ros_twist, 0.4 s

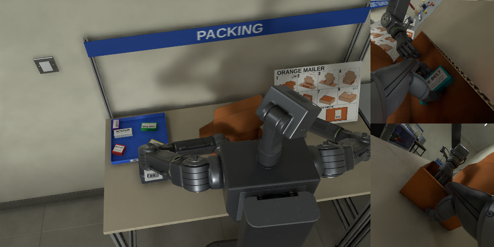R 409 -149 20, -5 31 -95, -25 92 32, 4, tips 13 30 102, 17 47 102, 4 47 104, -10 50 101, -24 71 91. L 354 -3 17, 2 -1 -100, -28 96 -1, 39, tips 13 -16 104, 17 -68 105, 3 -67 105, -10 -66 102, -23 -64 91. Base. Camera -503 255 1327, 65 -2 -76, -9 -99 -5

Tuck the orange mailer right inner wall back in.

right_twist: {linear: {x: 0.002, y: 0.000, z: 0.028}, angular: {x: 0.00, y: 0.00, z: 0.00}}
right_gripper: {position: 0.000}
right_thumb: {thumb_x: -0.001, thumb_y: 0.003, thumb_z: 0.000}
right_index: {index_x: 0.000, index_y: 0.000, index_z: 0.000}
right_middle: {middle_x: 0.000, middle_y: -0.004, middle_z: 0.000}
right_ring: {ring_x: -0.002, ring_y: -0.003, ring_z: 0.000}
right_little: {little_x: 0.000, little_y: -0.003, little_z: 0.000}
left_twist: {linear: {x: 0.002, y: 0.000, z: -0.001}, angular: {x: 0.00, y: 0.00, z: 0.00}}
left_gripper: {position: 0.024}
left_thumb: {thumb_x: 0.000, thumb_y: 0.000, thumb_z: 0.000}
left_index: {index_x: 0.000, index_y: 0.000, index_z: 0.000}
left_middle: {middle_x: 0.000, middle_y: 0.000, middle_z: 0.000}
left_ring: {ring_x: 0.000, ring_y: 0.000, ring_z: 0.000}
left_little: {little_x: 0.000, little_y: 0.000, little_z: 0.000}
cmd_vel: {linear: {x: 0.000, y: 0.000}, angular: {z: 0.000}}
